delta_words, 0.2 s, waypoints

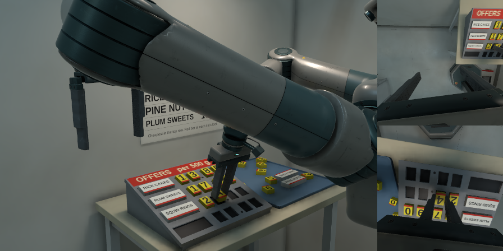R 88 429 1048, -19 95 25, -79 0 -62, 29. L -163 175 739, 0 100 0, 68 0 73, 128. Base. Camera 510, 0 20 98, 100 2 0

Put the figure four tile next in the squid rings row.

R left 1 down 4 away 1 close 6 L right 0 tipaway 0 B500500500
